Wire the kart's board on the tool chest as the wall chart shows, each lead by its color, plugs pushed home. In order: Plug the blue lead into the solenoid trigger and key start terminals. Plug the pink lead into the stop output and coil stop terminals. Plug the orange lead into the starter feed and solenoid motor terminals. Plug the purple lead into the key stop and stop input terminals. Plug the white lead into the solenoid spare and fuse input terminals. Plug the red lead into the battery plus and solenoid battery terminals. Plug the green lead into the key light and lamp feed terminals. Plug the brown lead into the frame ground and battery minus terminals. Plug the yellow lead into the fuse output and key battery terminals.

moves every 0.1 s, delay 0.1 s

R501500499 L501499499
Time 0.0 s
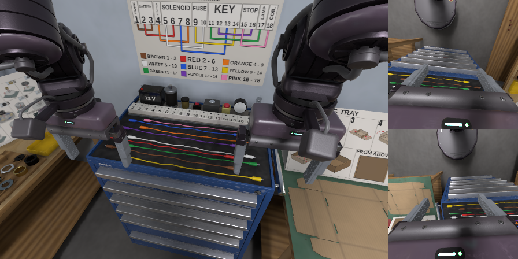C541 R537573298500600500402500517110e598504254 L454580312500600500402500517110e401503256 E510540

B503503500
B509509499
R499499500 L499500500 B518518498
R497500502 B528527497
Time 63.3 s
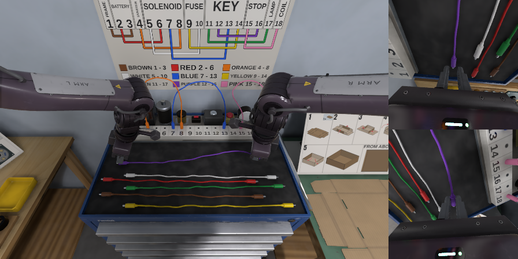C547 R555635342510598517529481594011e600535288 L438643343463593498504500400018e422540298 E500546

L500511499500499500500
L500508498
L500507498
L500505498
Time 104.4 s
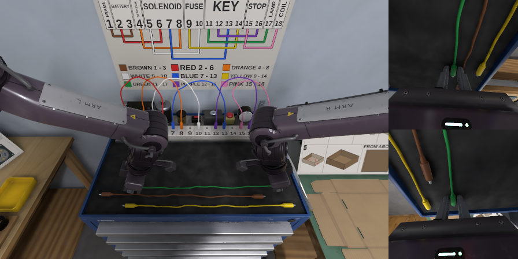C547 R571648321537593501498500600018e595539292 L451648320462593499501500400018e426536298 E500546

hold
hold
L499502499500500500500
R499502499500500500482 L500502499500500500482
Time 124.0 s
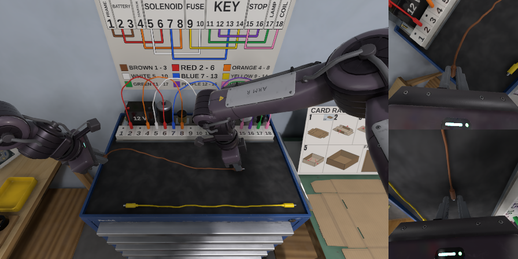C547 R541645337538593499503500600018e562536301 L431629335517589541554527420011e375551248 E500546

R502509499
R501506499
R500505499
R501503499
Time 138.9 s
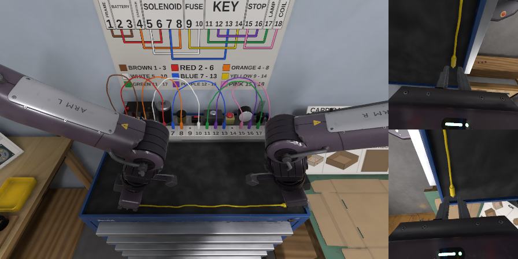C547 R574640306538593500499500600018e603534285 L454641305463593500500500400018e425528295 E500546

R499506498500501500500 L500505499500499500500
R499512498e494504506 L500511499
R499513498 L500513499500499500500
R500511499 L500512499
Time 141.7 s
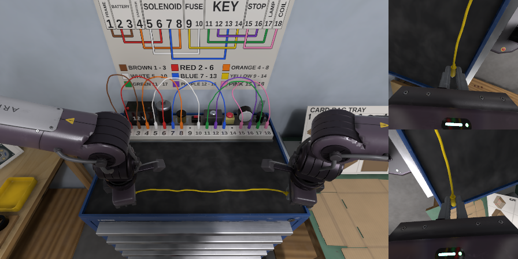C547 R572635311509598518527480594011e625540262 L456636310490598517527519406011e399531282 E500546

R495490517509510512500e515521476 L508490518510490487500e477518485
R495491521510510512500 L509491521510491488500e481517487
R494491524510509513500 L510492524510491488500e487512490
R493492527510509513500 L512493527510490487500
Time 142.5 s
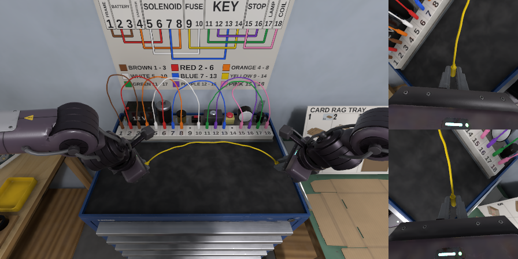C547 R567628333483587547562473573011e631550250 L466629333517587546562527426011e388542275 E500546

R488496533510509513500 L517496532510490487500e505507508
R486497533510510513500 L519497533510491487500
R483497533510510513500e493499520 L521498533510491488500
R480498532511509513500 L524498532511490488500
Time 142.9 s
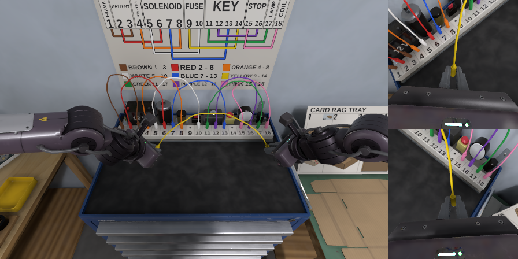C547 R562627348475575562577477559011e629551255 L474627348525575562577523441011e392545280 E500546

R479499531511509512500 L525499531511491487500
R478499529510510513500 L526500530510491487500
R477499528510509513500 L526500528510491487500
R476501526510509513500 L527500526511491487500
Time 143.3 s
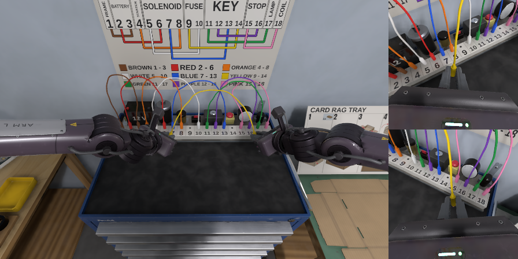C547 R554627360473561574587484546011e626553262 L483627360527561574587517454011e397551285 E500546

R476502524510509513500 L526501524511490487500
R476502522511510512500 L524502522510490487500
R478503520510509511500e477516529 L522503520510492488500
R485504517506505507500 L514504517506495493500
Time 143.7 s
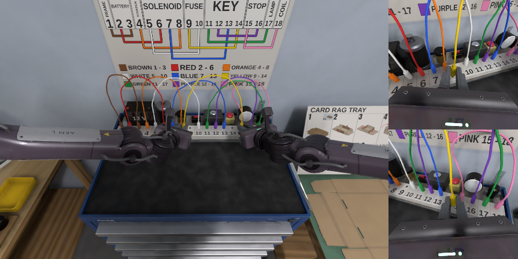C547 R545628372474544586595495531011e619559273 L494628372525544586595505470011e407559293 E500546

R492504515 L507505515
R496505513 L503505513
R498506511500500500500 L500506511501501500500
R499503506 L499504506
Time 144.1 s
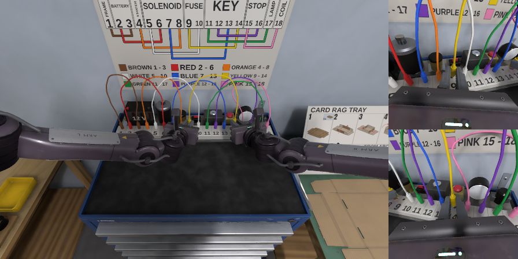C547 R541630380476538589597500526011e612563281 L498631380523538590597500475011e415564296 E500546

L499501501500500500500
hold
hold
hold
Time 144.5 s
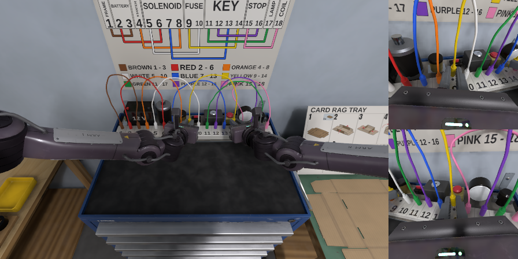C547 R541631382476538589597500526011e612563281 L498632381524538590597500474011e416564296 E500546

R499500499
hold
hold
R500502498 L500502499
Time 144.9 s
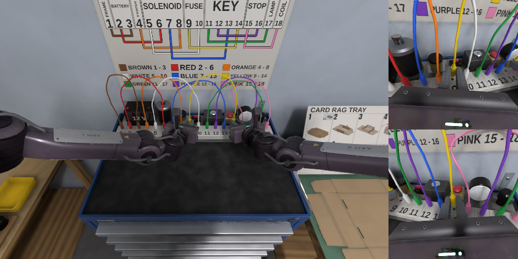C547 R541631382476538589597500526011e612563281 L498632381524538590597500474011e415564296 E500546

R499504497 L500504499
R499505497 L500504499
R500505498 L500504499e507500503
R500506499 L499506498e507501503
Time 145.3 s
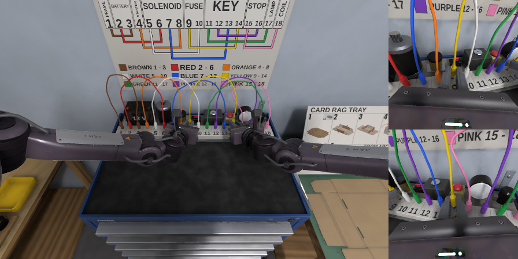C547 R541633381476538589597500526011e611564282 L498634381524538590597500474011e417565297 E500546

R499508499 L499508499
R499513499 L499514499
R499517499 L499517499
R499517499 L499517500
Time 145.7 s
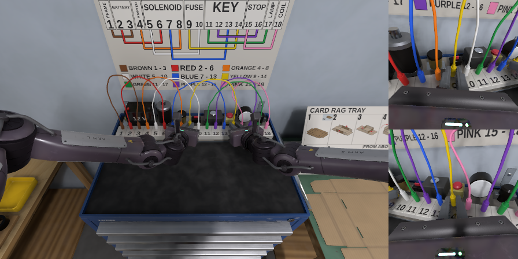C547 R541636383476536590597500525011e610567284 L498636383524535590597500475011e419567299 E500546

hold
hold
hold
R499505499 L499505499
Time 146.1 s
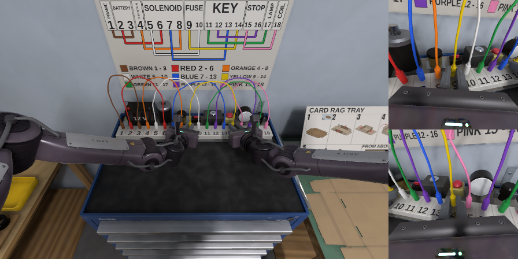C547 R541637384476535591597500525011e609567286 L498637384524535591597500475011e420567300 E500546

R499498499 L499498499
R499497499 L499497499
R499496498 L499497499
hold
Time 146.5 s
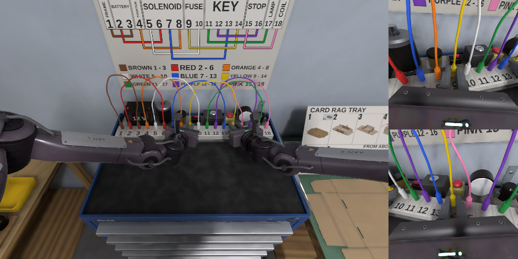C547 R541636381476538589597500526011e610566282 L498637381524538589597500474011e418566297 E500546

hold
hold
hold
hold
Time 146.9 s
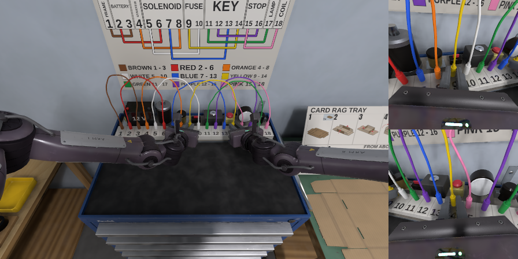C547 R541636381476539589597500526011e611565281 L498637381524538589597500474011e417566297 E500546

R499498498 L499498499
R499499498501500500510 L499500499501500500510
R499500498501500500507 L499500499501500500507
hold
hold
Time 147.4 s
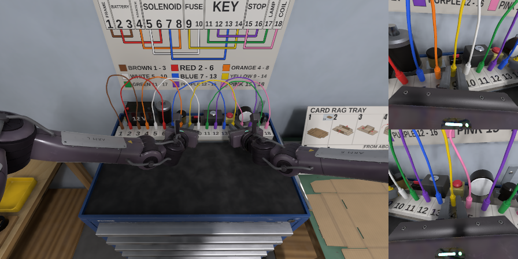C547 R541637381476538590597500526011e610566282 L498637381524538589597500474011e418566297 E500546

hold
hold
R501498496 L499499495
R505489481 L495490481
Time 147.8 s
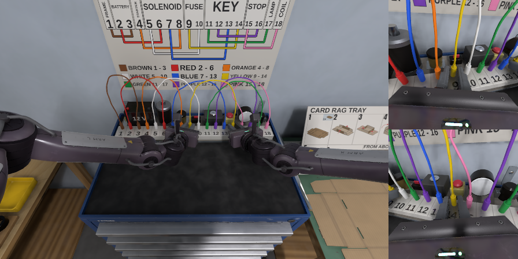C547 R541636381476538589597500526018e611566282 L498637381524538590597500474018e418566297 E500546

R509479466 L490479466
R510473462e523486475 L489472462
R509471466e520486476 L490470466
R508472472 L491472472
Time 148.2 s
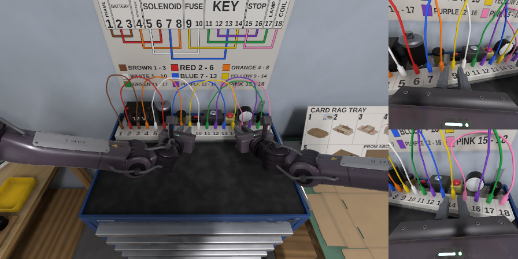C547 R545625367476537590597500526018e621560271 L494626367524537590597500474018e407559293 E500546

R508474475 L491474475
R508477477 L491477477
R507481478500500500540 L492480478500500500540
R506486480500500500540 L493485480500500500540
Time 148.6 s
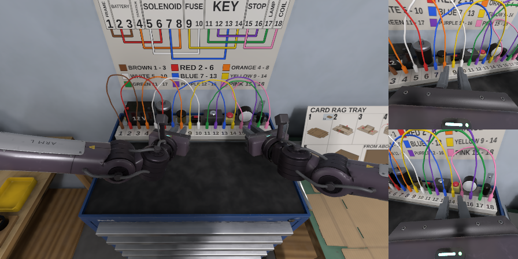C547 R549616356476538589597500526018e628557258 L491616357524538589597500474018e399555287 E500546

R505491483500500500540 L494490483500500500540
R504497488500500500540e504506487 L495498487500500500540
R503503492500500500540e502505493 L495504491500499500540
R501508495500500500540 L497508495500500499540
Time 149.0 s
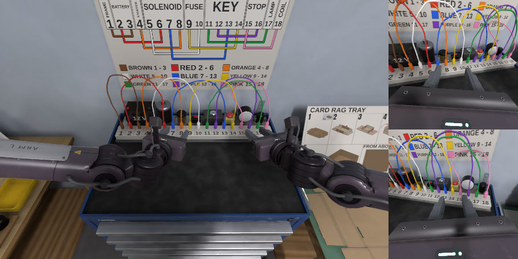C547 R551614351476538589597500526052e630559252 L488615351523538590597500475067e396554285 E500546

R500509497500500500540 L499509497500500500540
R500506498500500500540 L499506498501500500529
R500502498500500500532
L500500498500500500500
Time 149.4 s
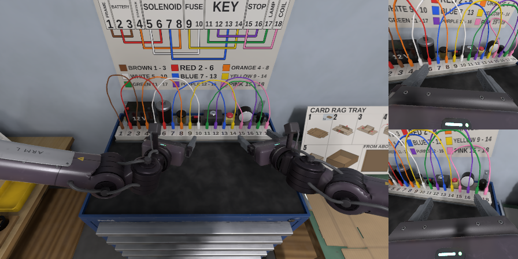C547 R551617350476538589597500526107e630559252 L488617350524537590597500474110e398553286 E500546

hold
L499499499
hold
L499500499
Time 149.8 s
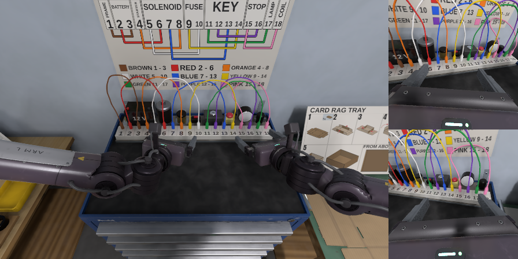C547 R551617350476538589597500526110e630559252 L488617351524538590597500474110e398553286 E500546

hold
hold
hold
hold
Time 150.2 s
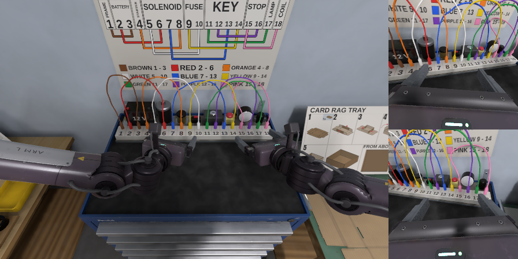C547 R551617350476538589597500526110e630559252 L488617351524538590597500474110e398553286 E500546

L499499498
hold
hold
hold
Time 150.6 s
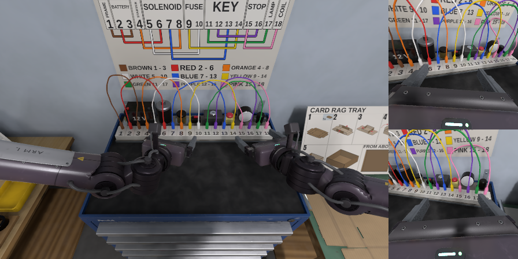C547 R551617350476538589597500526110e630559252 L488617350524538590597500474110e398553286 E500546

done
